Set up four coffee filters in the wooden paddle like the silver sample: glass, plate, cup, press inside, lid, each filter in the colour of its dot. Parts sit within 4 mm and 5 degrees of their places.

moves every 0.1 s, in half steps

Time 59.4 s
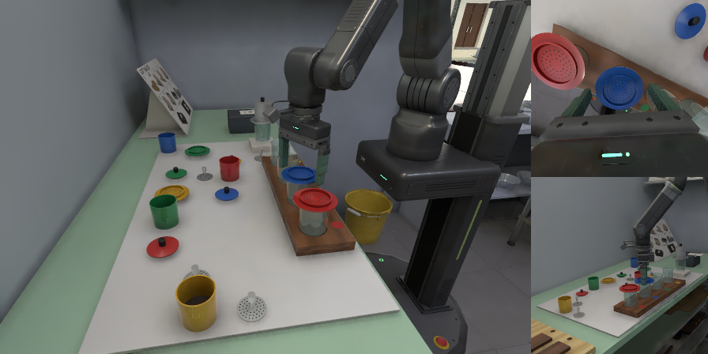C528 R521577401500600500436500577104e569442419

R468454506498502500500
R435468513500506500500
R412488515500508500500
R403504515500508500503
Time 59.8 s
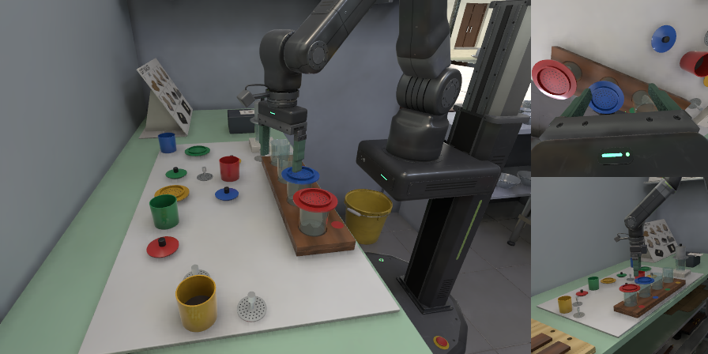C528 R506572403500600500439500579104e566443422

R399512516500510500500
R401514517500510500500
R403514517500510502500
R403512517500508502500
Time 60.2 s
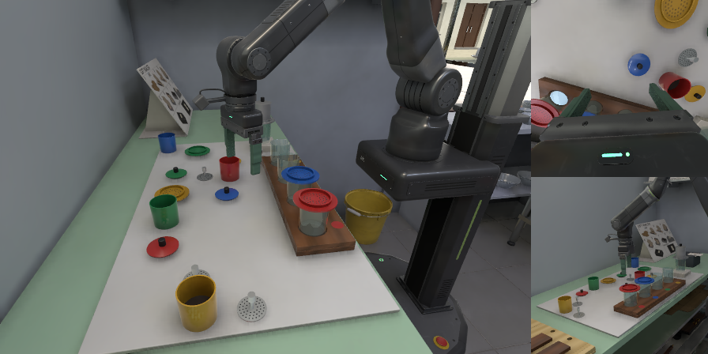C528 R484575406500600500445500584107e551451421

R401512517500508502500
R401514517500510500500
R403514517502510500500
R403512517501508502500
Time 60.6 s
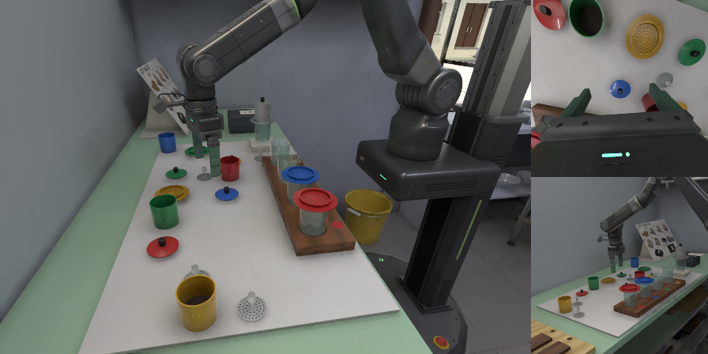C528 R462578410501600500451500587107e537462422

R405514516500508502500
R409516517500510500500
R422516514500508500500
R439516512500506502500
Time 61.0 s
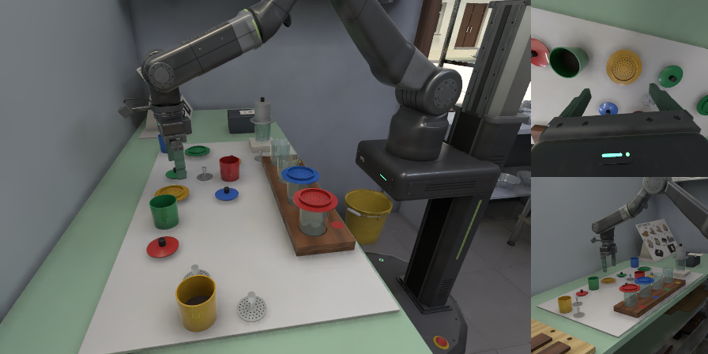C528 R444582413501600500456500590107e525475422

R461516507
R479514503500502502500
R491508502
hold
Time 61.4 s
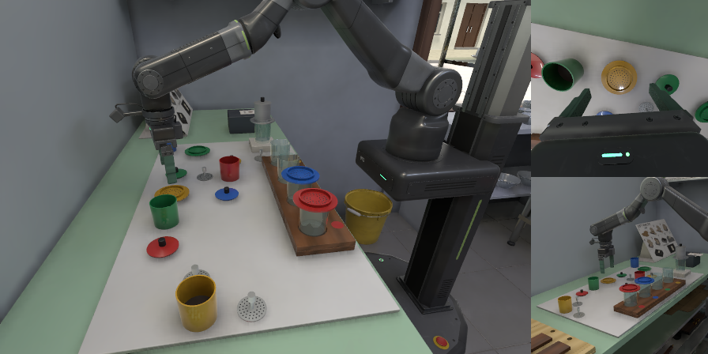C528 R439584414500600500457500590107e521481423

hold
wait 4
R502496500
hold
hold
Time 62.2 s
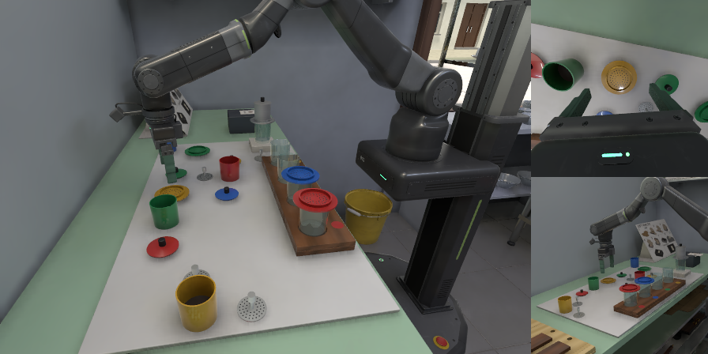C528 R440584414500600500457500590107e521481423

hold
R502522499
R502546499
R504562499
R504562501
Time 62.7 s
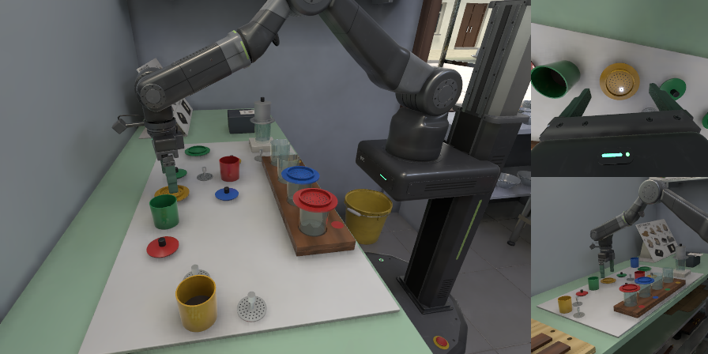C528 R440593413500600500457500590107e518485422

R502552500
R502536500
R502516500
hold
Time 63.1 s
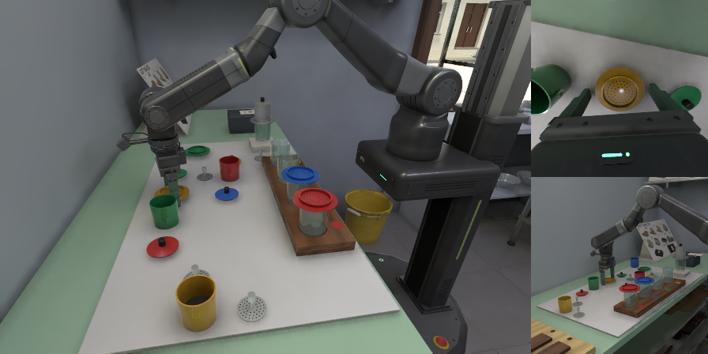C528 R440601413500600500457500590107e516490421

hold
R502498500500500500474
hold
hold
hold
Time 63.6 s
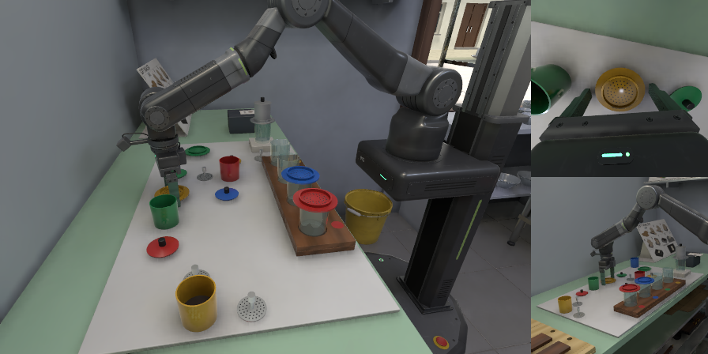C528 R440601413500600500457500590094e516490421

hold
hold
hold
R501498502500500500494
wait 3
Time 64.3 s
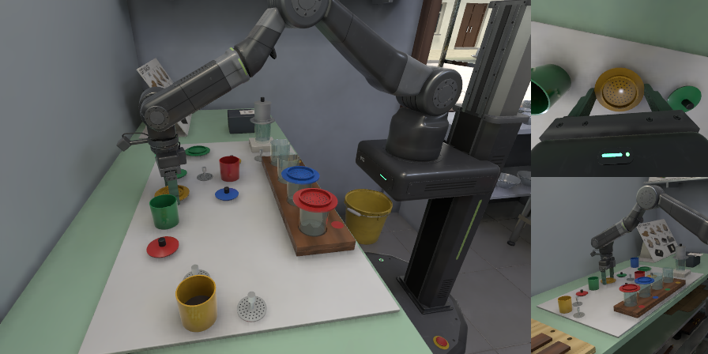C528 R440601413500600500457500590086e516490421

R504476501500500500490
R509450504
R529432515
R552430530
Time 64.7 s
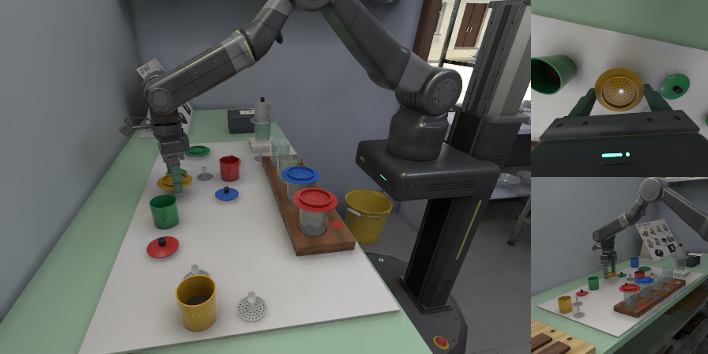C528 R444591415500600500457500590086e520483422

R572442543
R581460549
R586472550
R590478551
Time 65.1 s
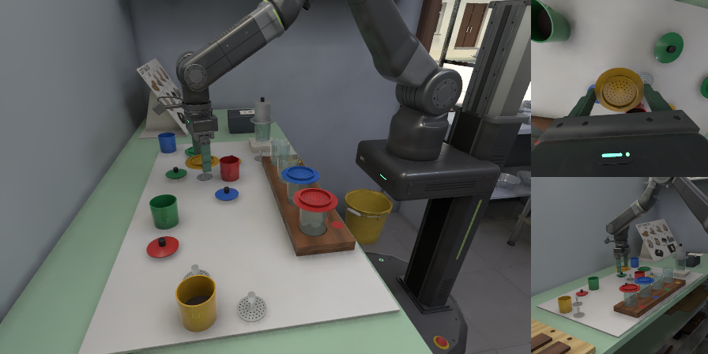C528 R461582426500600500457500590086e531466428

R590480551
R590480551
R590478551
R590478551
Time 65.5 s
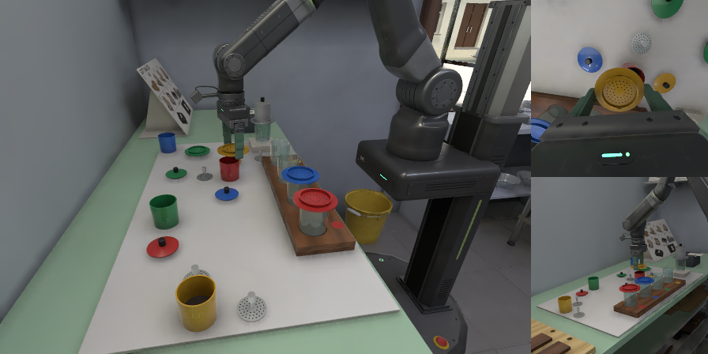C528 R481578437500600500457500590086e543453435

R590480551
R588480551
R588482551
R585484548
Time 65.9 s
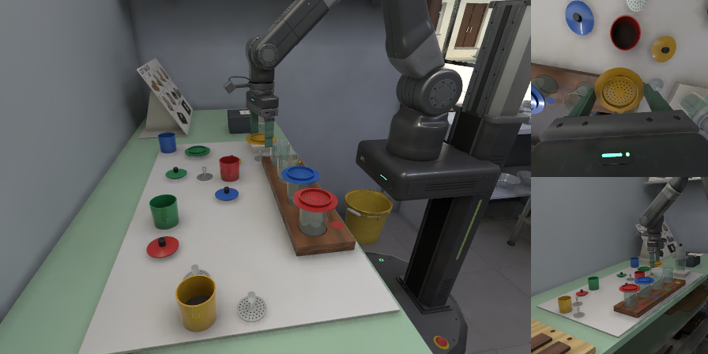C528 R500574448500600500457500590086e556444441

R574488543
R560494533
R542502523
R525508515
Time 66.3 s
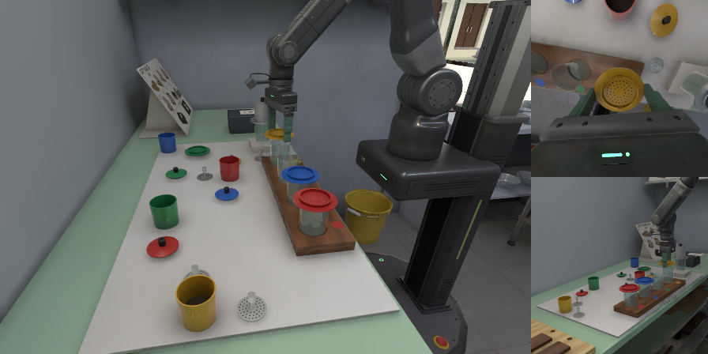C528 R511574454500600500457500590086e564440445

R513506507
hold
hold
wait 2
R500508500
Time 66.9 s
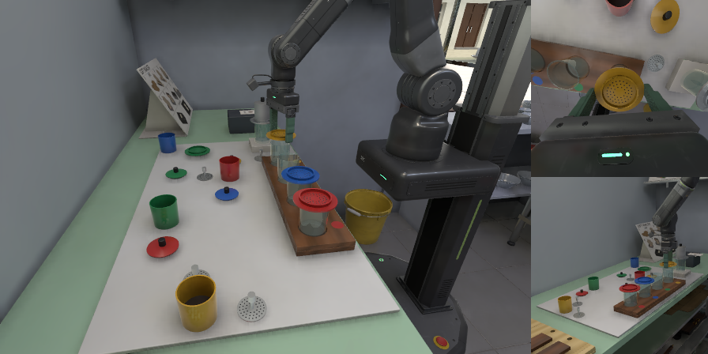C528 R511575455500600500457500590086e563440445

R498518500
R500522500
R500520500
R502514500
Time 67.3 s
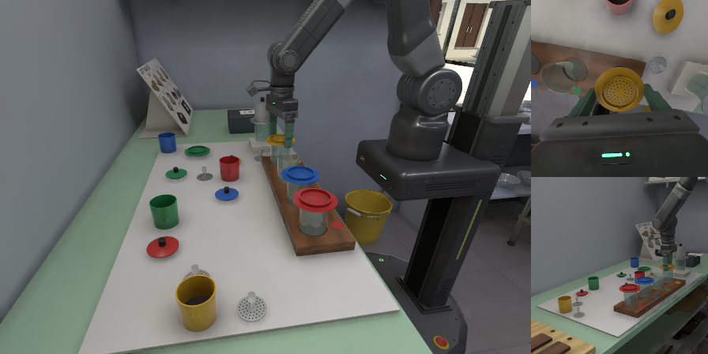C528 R511579455500600500457500590086e559442444

R502506500500500500518
hold
R502502499
hold
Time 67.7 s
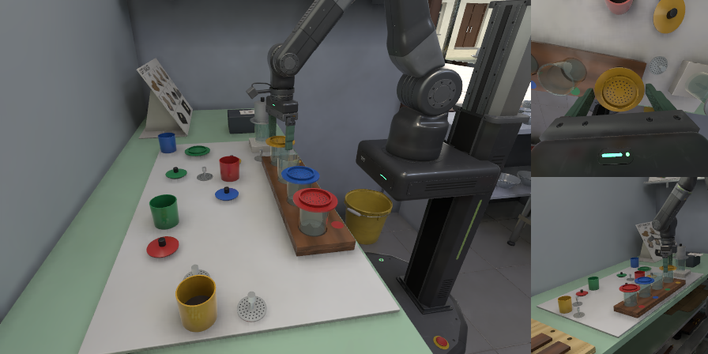C528 R511580455500600500457500590104e558442444

hold
hold
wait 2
R500472500
R495450503
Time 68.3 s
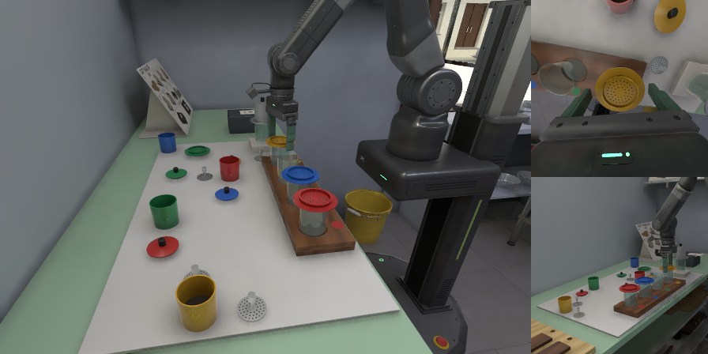C528 R511578455501600500457500590104e560442444

R467454517500498502500
R432474533500494500500
R409494541500490500500
R403508544500490500503
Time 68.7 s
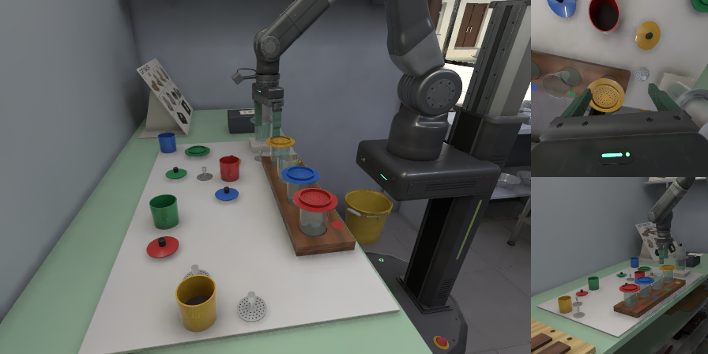C528 R498572461500600500454500589104e557443448

R403514544502490500500
R403516542502490500500
R405516542500490502500
R405514544500490502500
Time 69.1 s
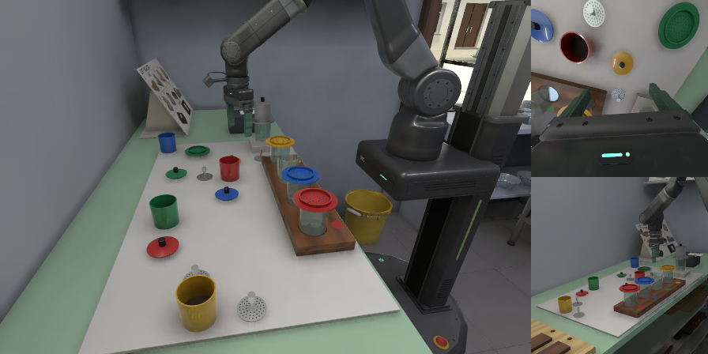C528 R477575470500600500447500585107e542453452

R405514544500490502500
R405516542501490502500
R407516541502490500500
R412516540500490500500
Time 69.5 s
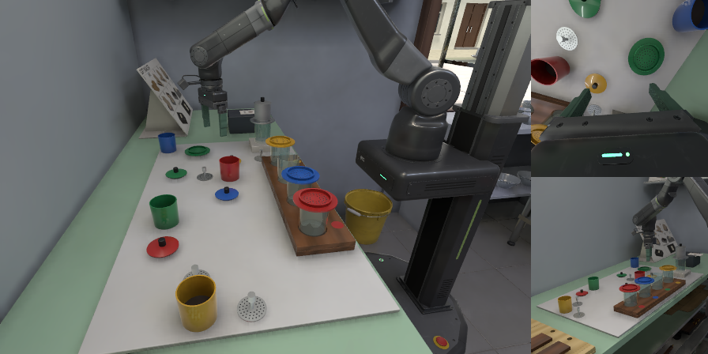C528 R456579479500600500441500581107e528466457

R421518536500490502500
R437518530501492502500
R460516519
R477514509
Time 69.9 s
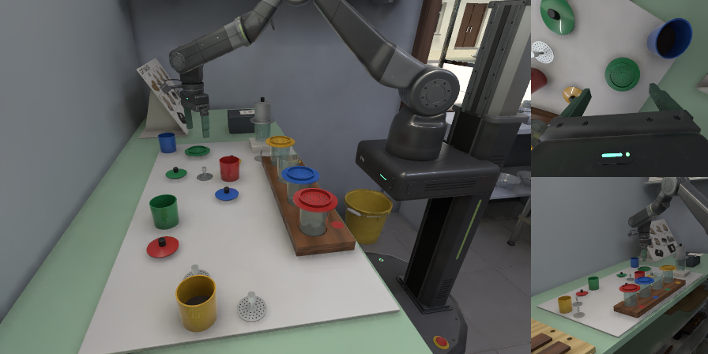C528 R442583486500600500436500577107e519478461

R491508502500498502500
hold
hold
hold
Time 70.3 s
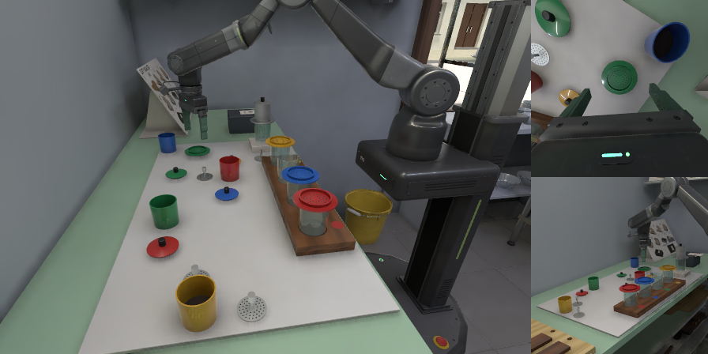C528 R441584486500600500436500577107e518480461

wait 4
R501498496
hold
R502498499
hold
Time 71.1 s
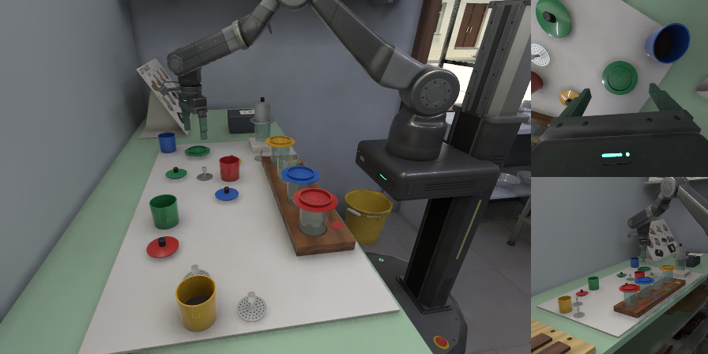C528 R440584486500600500436500577107e518480461

R502502500
R502522499
R502542499
R500558498
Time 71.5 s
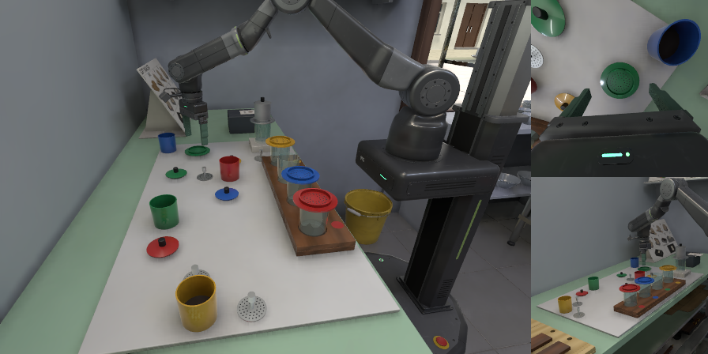C528 R440591486500600500436500577107e516482461

R502560500
R502550500
R502534499
R502516499
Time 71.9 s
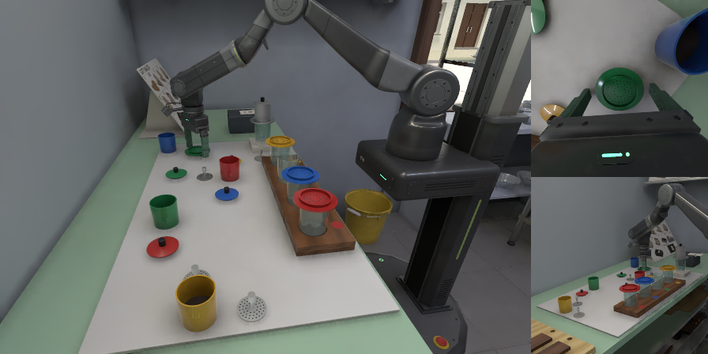C528 R440601486500600500436500577107e513488462

R502504499
hold
R502498499500500500474
hold
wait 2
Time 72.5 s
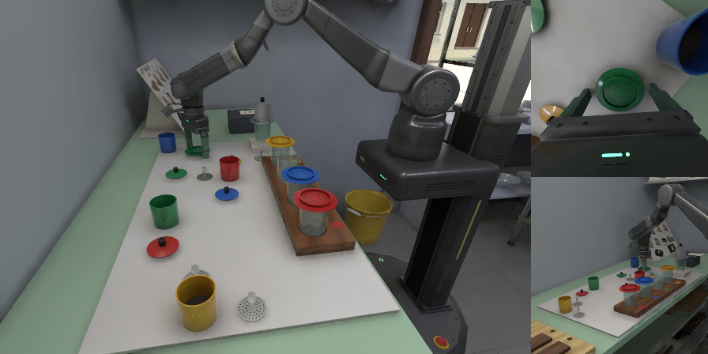C528 R441601486500600500436500577096e513489462

hold
hold
hold
R502498499502500500494
hold
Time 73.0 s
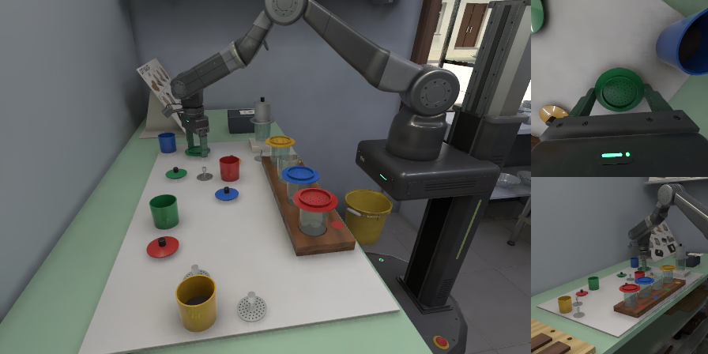C528 R441601486500600500436499577086e513489461

hold
hold
R503474497500500500490
R510448494
R530430479
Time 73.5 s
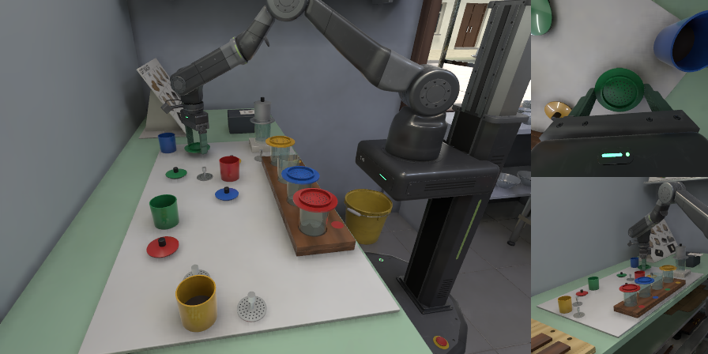C528 R441596486500600501436499577086e515485461

R551430461
R567442447
R577458441
R583470438
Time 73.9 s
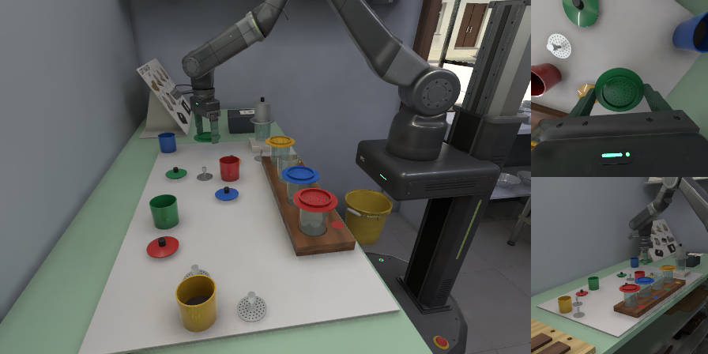C528 R454584475499600501436499577086e526469455

R586476437
R584478434
R584478434
R584478436
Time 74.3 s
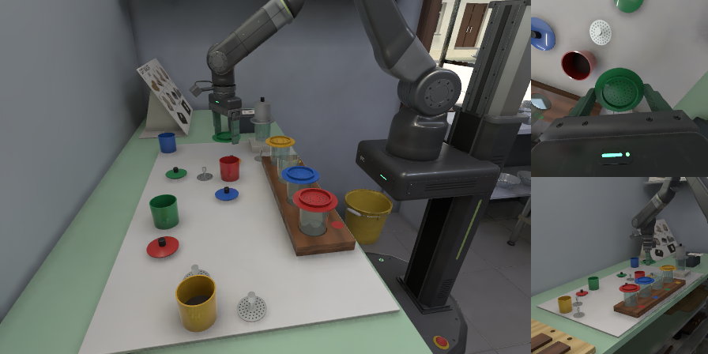C528 R472579462499600501436499577086e538456448

R584478436
R584478436
R586480437
R586480437
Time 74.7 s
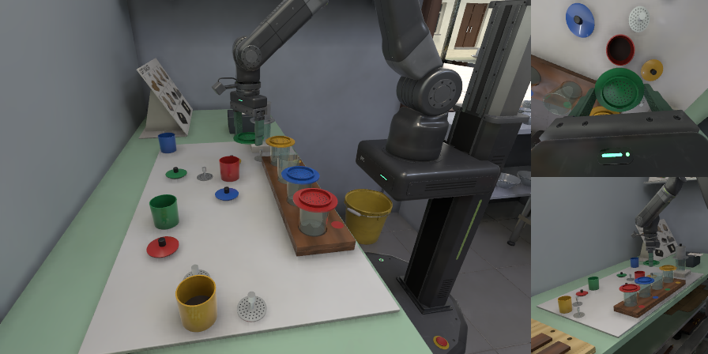C528 R490575448499600501436499577086e552447441

R584478436
R584480436499500498500
R581486440
R568496449
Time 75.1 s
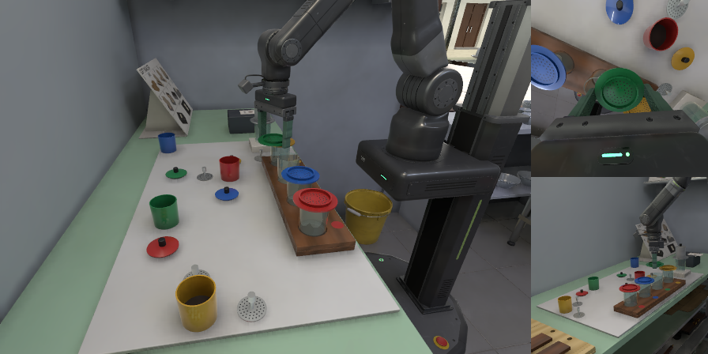C528 R508571434500600501436499577086e566440436

R556506458
R535516474
R518520486
R507512496
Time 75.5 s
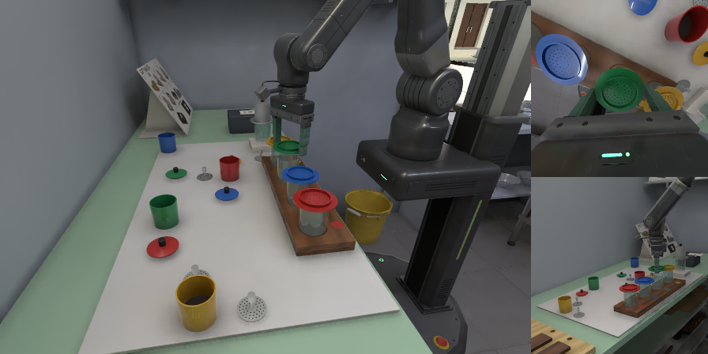C528 R516574428500600501436500577086e568439433

hold
hold
hold
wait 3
R501502502
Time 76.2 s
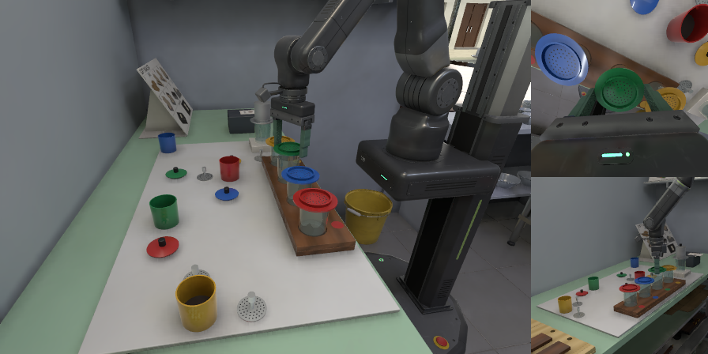C528 R516574428500600500436500577086e568439433

hold
R500500502
hold
hold
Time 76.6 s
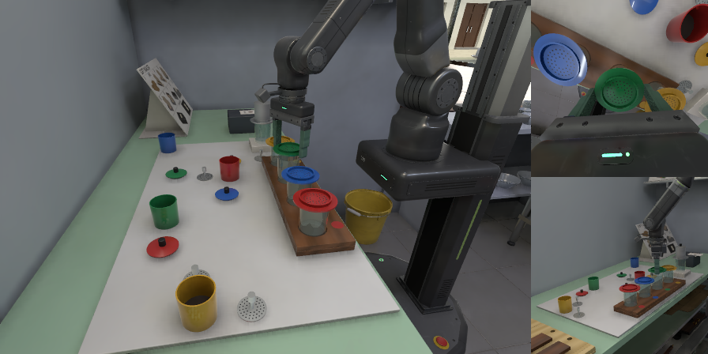C528 R516575428500600500436500577086e568440433

R502508500
R502516499
R500520498
R500518500
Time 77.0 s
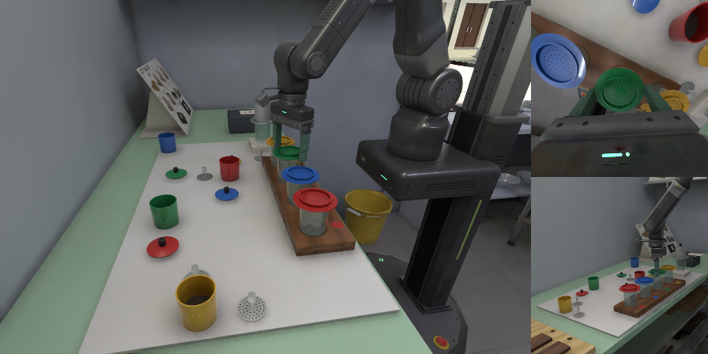C528 R516578428500600500436500577086e565441432

R501514502
R502508500500500502518
R502502500
hold
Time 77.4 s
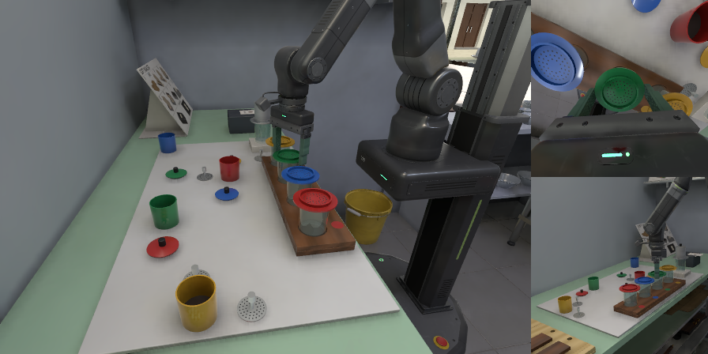C528 R516580428500600500436500577098e564442431

hold
hold
hold
R502478500
R498454501500502500500
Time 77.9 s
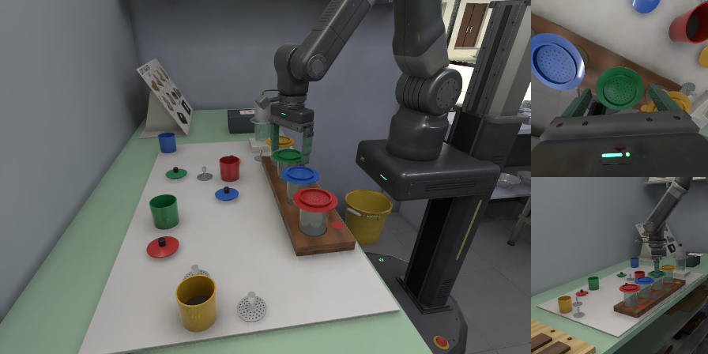C528 R516577428500600500436500577104e565441431

R475442508500506500500
R451446517500508500500
R428474525500512500500
R415504528500516500475
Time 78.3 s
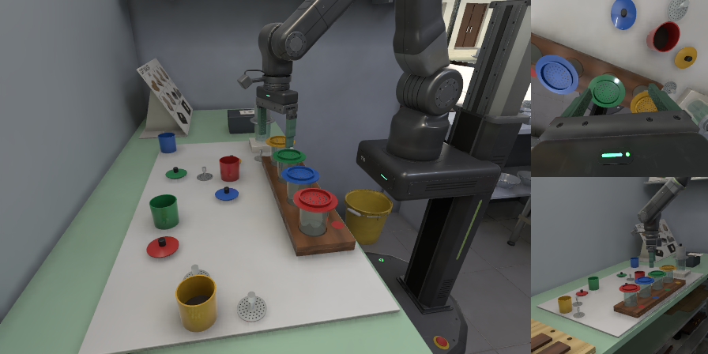C528 R504569432500600500442500581104e567440435

R410526529500516500500
R412532530500516500500
R417534529500516500500
R421534526501514502500
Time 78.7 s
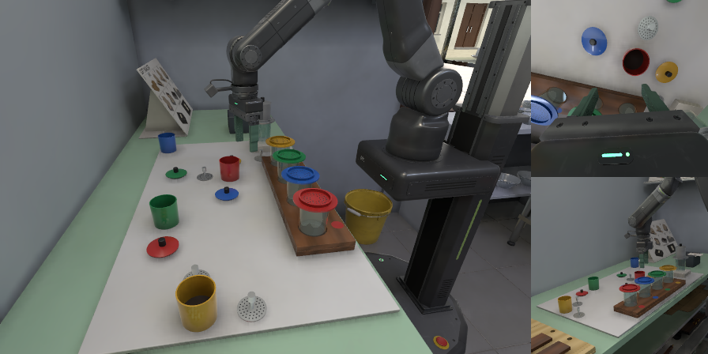C528 R485576438501600500452500588079e550448436

R435532523501512502500
R448528518500510502500
R466522512500506502500
R482516506
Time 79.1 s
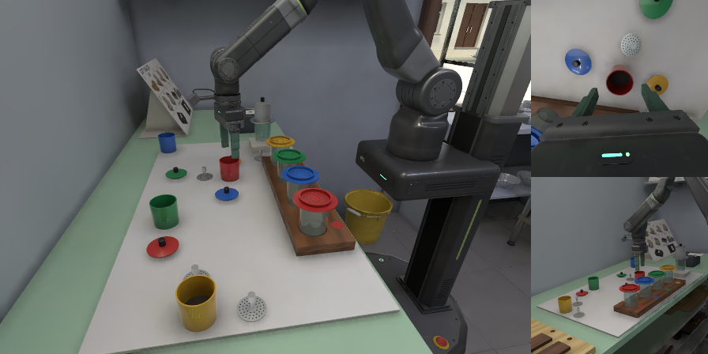C528 R475582441500600500457500590079e540456437

R496508501
R500502500
R502500500500502500500
hold
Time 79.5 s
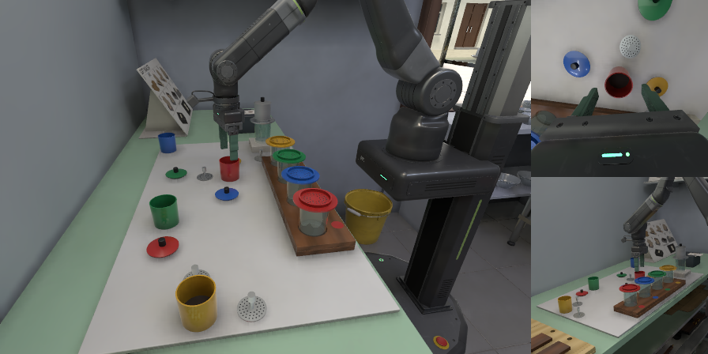C528 R474583441500600500458500591079e538457437

R502498500500500500500
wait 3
R502514499
R503530497
R502540499
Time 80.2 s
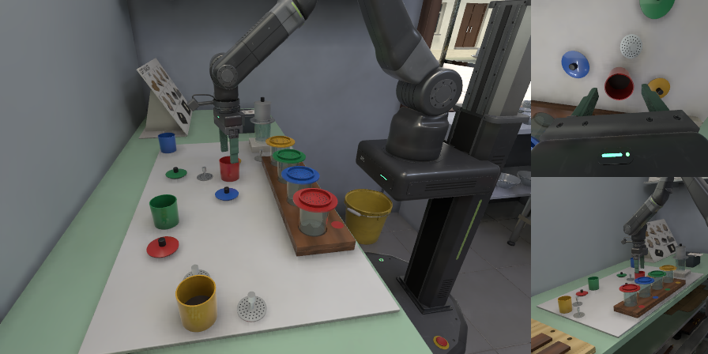C528 R474586441500600500458500591079e537458436

R502538500
R504532501
R502520500
R502510500
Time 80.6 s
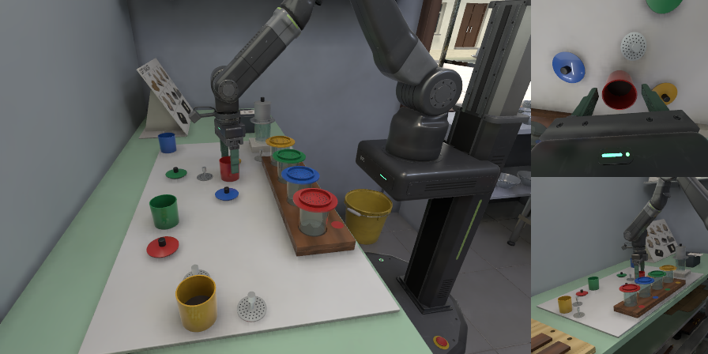C528 R475593441500600500458500591079e533462436

hold
hold
R502498499500500500472
hold
hold
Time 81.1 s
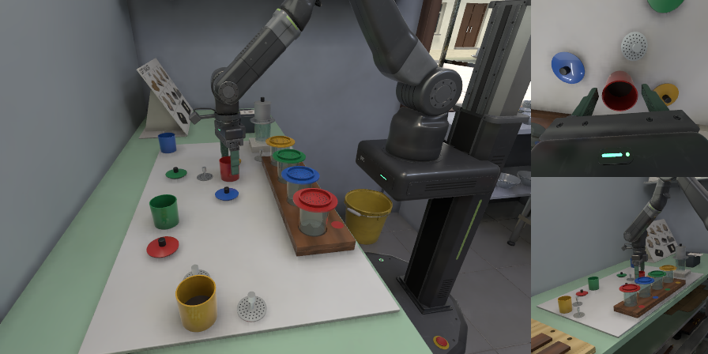C528 R475593441500600500458500591077e533462436

hold
hold
hold
R500498500500500500493
R500498500500500500504
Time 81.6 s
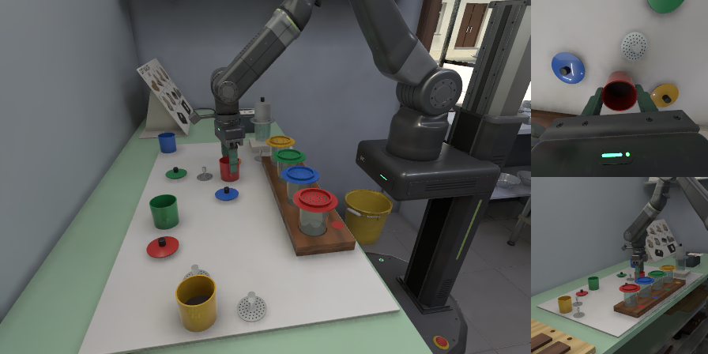C528 R474593441500600500458500591056e533462436

hold
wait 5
R504472501500500500490
R505444495
R517420482
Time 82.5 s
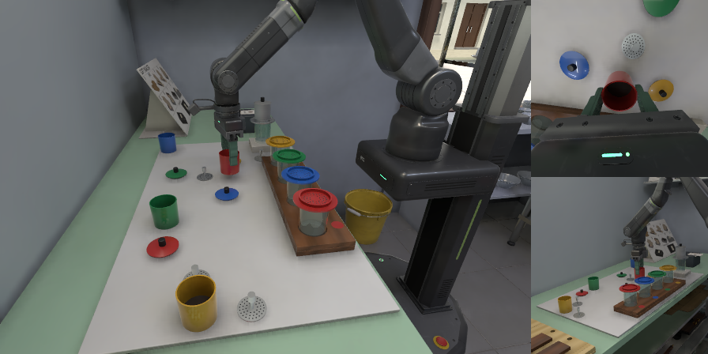C528 R475586440500600500458500591056e536459436

R529412466
R544422447
R555442429
R561462418
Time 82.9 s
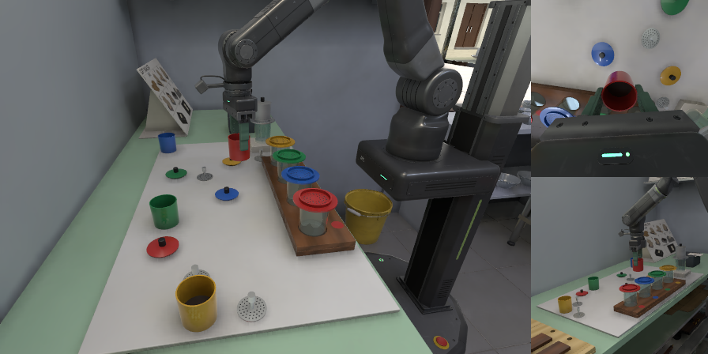C528 R485571427500600500458499591056e550449433

R566474416
R569478414
R569480414
R567480414
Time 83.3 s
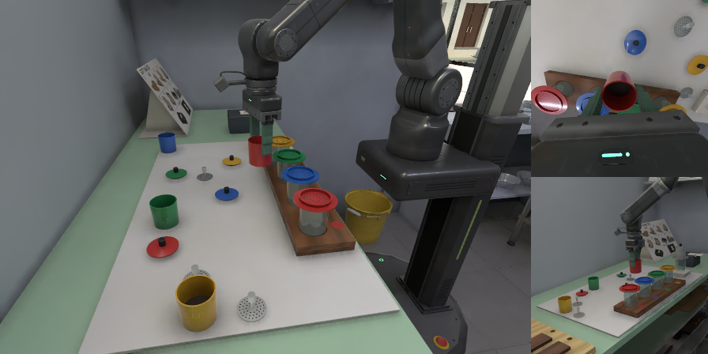C528 R499566409500600501458499591056e562443426

R567480414
R567480414
R569480414
R568482416
